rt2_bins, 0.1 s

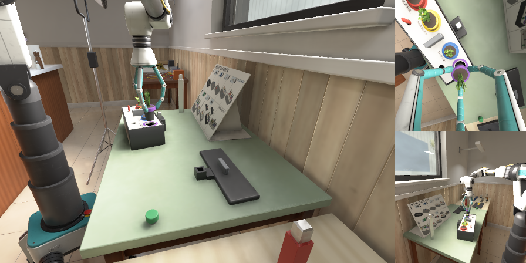R 370 -266 149, 1 -1 -100, 29 -96 1, 41, tips 0 -26 199, 23 14 199, -24 14 199. Base. Camera 109 -931 362, 54 74 -41, 81 -59 1

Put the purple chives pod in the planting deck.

0 128 128 128 128 128 128 217 128 128 128 128 128 128 128 128 128 128 128 128
